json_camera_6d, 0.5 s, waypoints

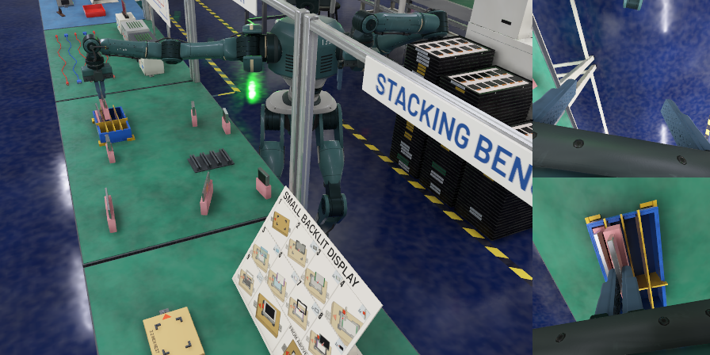R -659 -330 1990, 0 83 55, 92 -22 33, 5. L 301 -303 1636, 0 83 55, 100 -1 3, 110. Base. Camera 960, 0 -83 -55
{"right": {"position": [-0.659, -0.330, 1.990], "rotation": [-0.395, -0.509, 0.765, 0.919, -0.220, 0.328], "gripper": 0.005}, "left": {"position": [0.301, -0.303, 1.636], "rotation": [-0.031, -0.550, 0.834, 1.000, -0.014, 0.027], "gripper": 0.110}, "base": [0.000, 0.000, 0.000]}

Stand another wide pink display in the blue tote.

{"right": {"position": [-0.659, -0.319, 1.996], "rotation": [-0.395, -0.507, 0.766, 0.919, -0.220, 0.328], "gripper": 0.000}, "left": {"position": [0.302, -0.303, 1.636], "rotation": [-0.031, -0.550, 0.834, 1.000, -0.014, 0.027], "gripper": 0.110}, "base": [0.000, 0.000, 0.000]}
